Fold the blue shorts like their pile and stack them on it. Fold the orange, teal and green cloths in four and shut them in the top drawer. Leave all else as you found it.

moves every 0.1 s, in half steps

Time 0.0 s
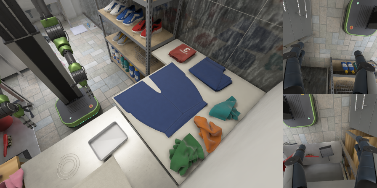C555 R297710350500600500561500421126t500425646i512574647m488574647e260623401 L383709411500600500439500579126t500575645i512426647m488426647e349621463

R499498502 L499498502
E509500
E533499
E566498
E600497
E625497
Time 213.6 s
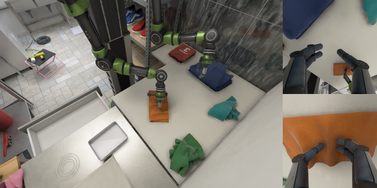C555 R522708378500600500499500600030t500477645i512524646m488523646e438634411 L591668415500600500488500401037t500527646i512474647m488474646e521634475

Rt500505500i500496500m500495500
Rt500505500i500496500m500495500
Rt500505500i500496500m500495500
Rt500505500i500496500m500495500
Rt500505500i500496500m500495500
Rt500505500i500496501m500495500
Rt500506500i500496501m500495500
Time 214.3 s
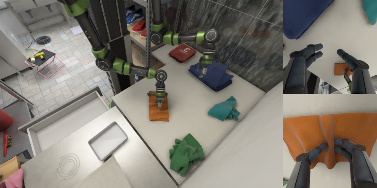C555 R522708377500600500499500600015t500485646i512518647m488516647e438634411 L591668415500600500488500401037t500527646i512474647m488474646e521634475

Rt500506500i500496500m500495500
Rt500506500i500494500m500494500
Rt500502499m500494499
Ri500494500m500493499
Ri500493499m500498499
Ri500493499
Ri500497499m500497499
Rt500511495i500491496m500490496
Rt500520490i500484493m500483493
Rt500526485i500479490m500479490
Rt500524487i500481491m500480491
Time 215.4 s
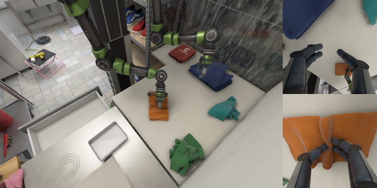C555 R522708378500600500499500600005t500489644i512511646m488511646e438634411 L591668415500600500488500401037t500527646i512474647m488474646e521634475

hold
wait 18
R494482501
R494456501
R494420501500502500500
R496392499
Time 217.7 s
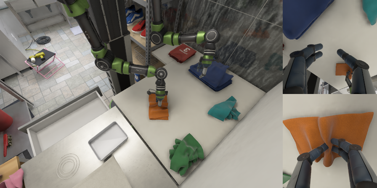C555 R521701377500600500500500600004t500489644i512510646m488510645e437634411 L591668415499600500488500401037t500527646i512474647m488474646e521634475

R494380498500504500500
R492382497500504500500
R486392495500508500500
R476400492500510500500
R453408482500516500500
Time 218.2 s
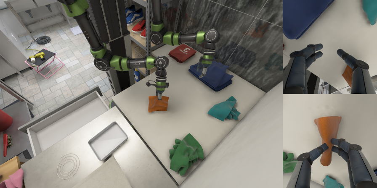C555 R519679376501600500504500600004t500489644i512510646m488510645e435634411 L591668415499600500488500401037t500527646i512474647m488474646e521634475

R428414472500520500500
R401424464499522502500
R388436459499524502500
R381456458500528503500
R383474458502532501500
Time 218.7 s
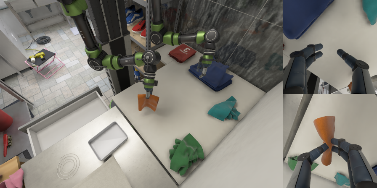C555 R500666369501600500520500598004t500490644i512510646m488510646e426635412 L591668415500600500488500401037t500527646i512474647m488474646e521634475

R386488458500536500500
R388496459500540500500
R386498458499542502500
R386500458499542502500
R385500457499542502500
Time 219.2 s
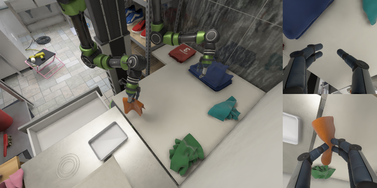C555 R478666360501600500545499589003t500490644i512510646m488510646e416635418 L591668415500600500488500401037t500527646i512474647m488474646e521634475

R383500458499542502500
R382500457499544502500
R381500458499544502500
R382500460499544502500
R384500461499542502500
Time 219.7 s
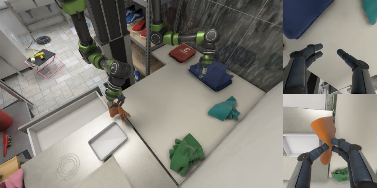C555 R455666351501600500569499572003t500490644i512510646m488510646e412634425 L591668415500600500488500401037t500527646i512474647m488474646e521634475

R385498462500542500500
R386498465500542500500
R387500466501542498500
R388500469500542497500
R389500470501542496500
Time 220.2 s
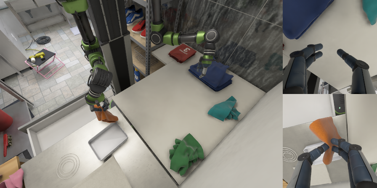C555 R433666344503600501587497550003t500491644i512510646m488510646e416634429 L591668415500600500488500401037t500527646i512474647m488474646e521634475

R388500472501542496500
R388502475501544496500
R387502476501542496500
R389500477501542496500
R389500477501542496500
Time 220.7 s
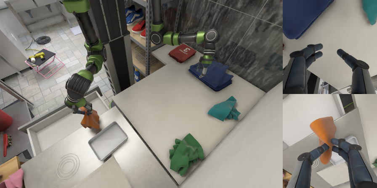C555 R412666339507600500597493523003t500491643i512510646m488511646e422634426 L591668415500600500488500401037t500527646i512474647m488474646e521634475

R391502477501542496500
R391502477501544496500
R394502477502544494500
R396502475500542493500t500521489
R397502473500542493500
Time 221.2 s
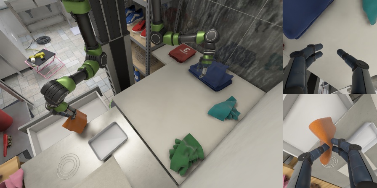C555 R391667333512599499599488495002t500491643i512511646m488511646e423635414 L591668415500600500488500401037t500527646i512474647m488474646e521634475

R400502473501542496500
R401502472501542496500
R405502470499542494500
R406504468498542493500
R409506468495542494500
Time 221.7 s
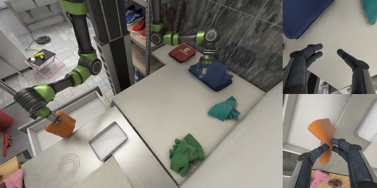C555 R373668327516599495593483467002t500492643i512511646m488511646e417634400 L591668415500600500488500401037t500527646i512474647m488474646e521634475

R409508468495542494500
R410508466495542494500
R413510466495542494500
R414512464496542495500
R416512465496542495500
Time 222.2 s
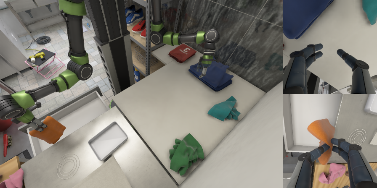C555 R355670319518598487579478443002t500492643i512511646m488511646e407630388 L591668415500600500488500401037t500527646i512474647m488474646e521634475

R418512465496542495500
R430510469496536495500
R446508476496530495500
R467504487
hold
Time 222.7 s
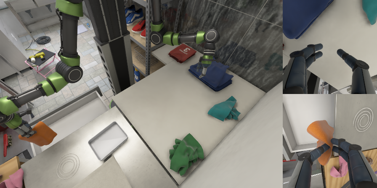C555 R344673314518597482565474429002t500492643i512511646m488511646e397625380 L591668415500600500488500401037t500527646i512474647m488474646e521634475

R494498501
R499498502499502502500
hold
hold
hold
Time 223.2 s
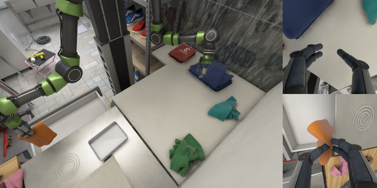C555 R343673313517597481565474428002t500492643i512511646m488511646e397625379 L591668415500600500488500401037t500527646i512474647m488474646e521634475

hold
hold
hold
hold
hold
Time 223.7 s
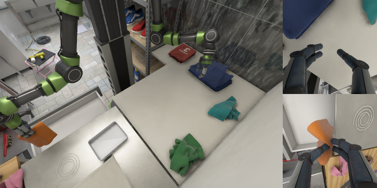C555 R343673313517597481565474428002t500492643i512511646m488511646e397625379 L591668415500600500488500401037t500527646i512474647m488474646e521634475

hold
hold
hold
hold
hold
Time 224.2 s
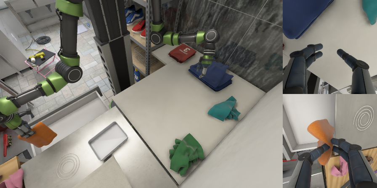C555 R343673313517597481565474428002t500492643i512511646m488511646e397625379 L591668415500600500488500401037t500527646i512474647m488474646e521634475

hold
hold
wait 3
R498498503502496501500
R494498505502488504500
R486498505504478505500
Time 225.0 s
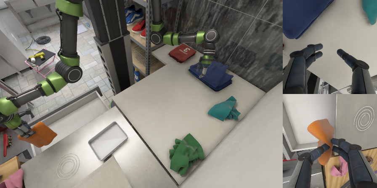C555 R343673313517597482566475429002t500492643i512511646m488511646e397625379 L591668415500600500488500401037t500527646i512474647m488474646e521634475

R482498507504468508500
R480498507504464508500
R477498507505460509500
R477496507504460511500
R477496507504460511500
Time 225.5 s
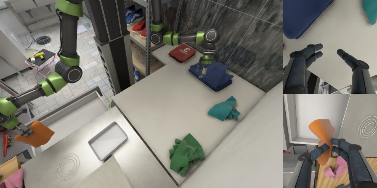C555 R339673314516598489582481447002t500492643i512511646m488510646e397625379 L591668415500600500488500401037t500527646i512474647m488474646e521634475

R480498507504460511500
R480498507504460511500
R480498507504460511500
R480496507504458511500
R481496505504458511500
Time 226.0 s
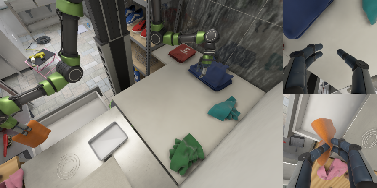C555 R335673315511599496595488470001t500492643i512511646m488509646e397626381 L591668415500600500488500401037t500527646i512474647m488474646e521634475

R481498505504458511500
R482498504501460511500
R482498507500460513500
R482498507497460513500
R482498507496460515500
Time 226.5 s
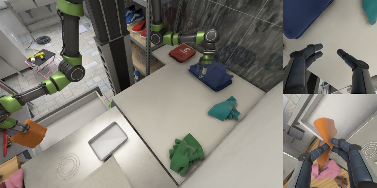C555 R331673316504600499600496498001t500492643i512511646m488509646e399627383 L591668415500600500488500401037t500527646i512474647m488474646e521634475

R484500505496460515500
R485500506496460515500
R485500506496460515500
R485502506496460515500
R485500506495460514500
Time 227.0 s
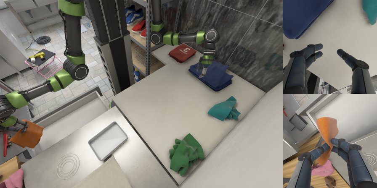C555 R327673316495600497597506525001t500492643i512511646m488509646e402629388 L591668415500600500488500401037t500527646i512474647m488474646e521634475

R485502506495460514500
R485502506495460514500
R486500505497462513500
R489502504497466513500
R490500503497474510500
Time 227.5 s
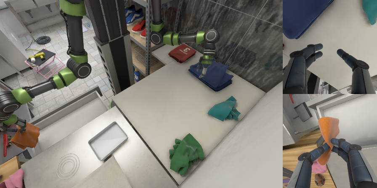C555 R324674317488599492586515548001t500492643i512511646m488509646e404631393 L591668415500600500488500401037t500527646i512474647m488474646e521634475

R493500502498482506500
hold
hold
R500498503
hold
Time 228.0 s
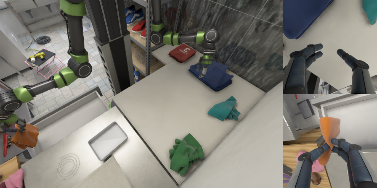C555 R323674317486599490582517555001t500492643i512511646m488509646e405631394 L591668415500600500488500401037t500527646i512474647m488474646e521634475

hold
hold
hold
R504498505
hold
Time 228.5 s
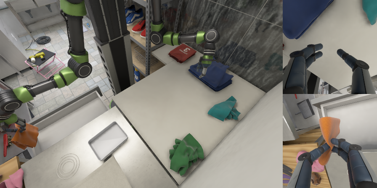C555 R324674317486599490582517555001t500492643i512511646m488509646e405632394 L591668415500600500488500401037t500527646i512474647m488474646e521634475

R504498505
hold
hold
hold
R500500503 L500502503
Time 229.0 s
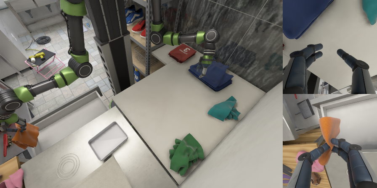C555 R324674317486599490582517555001t500492643i512511646m488509646e405632395 L591668415500600500488500401037t500527646i512474647m488474646e521634475

R500510503e500512500 L500510503e500512500
R500524503e500526500 L500526503e500526500
R500542503e500542500 L500544503e500542500
R500558503e500552500 L500558503e499552502
R500566503e500556500 L500566503e499556502
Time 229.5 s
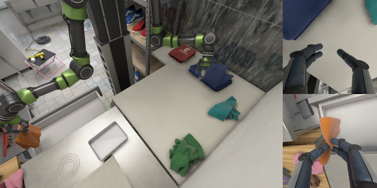C555 R324680317486599490582517555001t500492643i512511646m488509646e405637395 L591674415500600500488500401037t500527646i512474647m488474646e521639475

R500562503e500558500 L500564503e499558502
R499556502e500558500 L500560503e500558500
R499556502e500558500 L500558503e500558500
R500554503e498558499 L499556502e500558500
R500554503e500558500 L499556502e500558500
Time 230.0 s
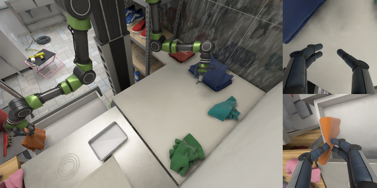C555 R324692317486599490582517555001t500492643i512511646m488509646e405648395 L591687415500600500488500401037t500527646i512474647m488474646e521651475

R500554503e500558500 L499556502e500558500
R500556503e500558500 L500556503e500558500
R500550503e500558500 L500552503e501558498
R500538503e498552499 L500540503e504552498
Re498536499 Le504536498
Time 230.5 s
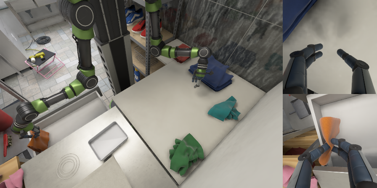C555 R324703317486599491582517555001t500492643i512511646m488509646e405659395 L591697415500600500488500401037t500527646i512474647m488474646e521662475

R499508502
hold
hold
hold
hold
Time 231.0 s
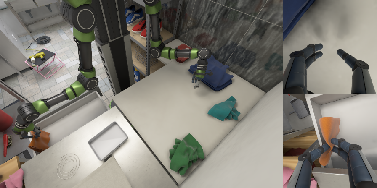C555 R324704317486599490582517555001t500492643i512511646m488509646e405662395 L591698415500600500488500401037t500527646i512474647m488474646e521664475

hold
hold
hold
hold
hold
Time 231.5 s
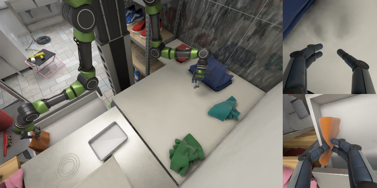C555 R324704317486599490582517555001t500492643i512511646m488509646e405662395 L591698415500600500488500401037t500527646i512474647m488474646e521664475

hold
hold
hold
hold
hold
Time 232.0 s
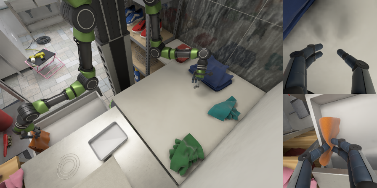C555 R324704317486599490582517555001t500492643i512511646m488509646e405662395 L591698415500600500488500401037t500527646i512474647m488474646e521664475

hold
hold
hold
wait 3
R492500497
R483502489499500502500
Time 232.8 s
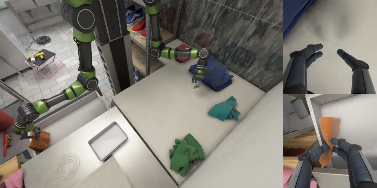C555 R323704317486599490582517555001t500492643i512511646m488509646e405662394 L591698415500600500488500401037t500527646i512474647m488474646e521664475

R476508482496500505500
R476514482495498506500
R489524491493498510500
R502530504493496512500
R518532516492496514500
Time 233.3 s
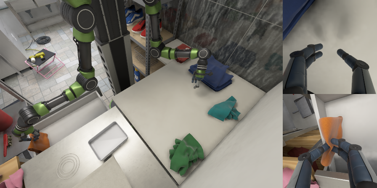C555 R321708314481597487580523555001t500492643i512511646m488509646e404661394 L591698415500600500488500401037t500527646i512474647m488474646e521664475

R527528524492496514500
R534524528490496513500
R537520531491498511500
R538516532491498511500
R538514532493498510500
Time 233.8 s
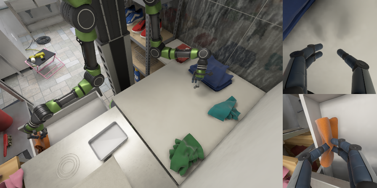C555 R327712319473594481577533554001t500492643i512510646m488509646e413664402 L591698415500600500488500401037t500527646i512474647m488474646e521664475

R538514532493498510500
R537516531493498510500
R536520528491498511500
R536524528491498511500
R535528527494498511500
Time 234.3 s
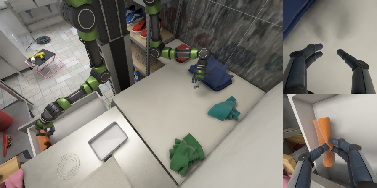C555 R334716325467591476574541553001t500492643i512510646m488509646e421665412 L591698415500600500488500401037t500527646i512474647m488474646e521664475

R534530528494500511500
R532532527493500510500
R530532526493500510500
R532532524494500508500
R530532523494498508500
